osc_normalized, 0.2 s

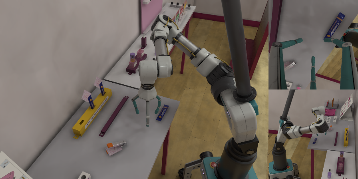R 499 -82 54, 1 0 -100, -85 52 -1, 91, tips 0 -52 199, 45 26 199, -45 26 199. Base. Camera 550 690 947, 1 -74 -68, -100 3 -4

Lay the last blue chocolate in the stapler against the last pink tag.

[-0.071, -0.063, -0.011, 0.002, 0.000, 0.035, -0.04, 0.000, 0.000, 0.000, 0.000, 0.000, 0.000, 0.000, 0.000, 0.000, 0.000, 0.000, 0.000]
